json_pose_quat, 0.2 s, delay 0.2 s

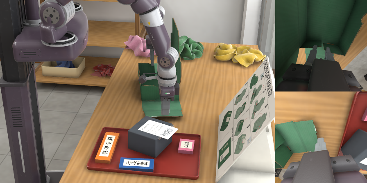R 442 -286 50, -1 6 -100, 0 -100 -6, 0. L 446 112 80, 2 0 -100, -100 0 -2, 31. Base. Camera 261 -1771 896, 5 89 -45, 100 -5 0
{"right": {"position": [0.442, -0.286, 0.050], "rotation": [0.028, -1.000, 0.001, 0.004], "gripper": 0.000}, "left": {"position": [0.446, 0.112, 0.080], "rotation": [0.006, -0.707, 0.708, -0.008], "gripper": 0.031}, "base": [0.000, 0.000, 0.000]}

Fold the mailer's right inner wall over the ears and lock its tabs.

{"right": {"position": [0.443, -0.294, 0.021], "rotation": [0.004, -1.000, 0.002, 0.003]}, "left": {"position": [0.444, 0.113, 0.071], "rotation": [0.002, -0.707, 0.707, -0.003], "gripper": 0.032}}
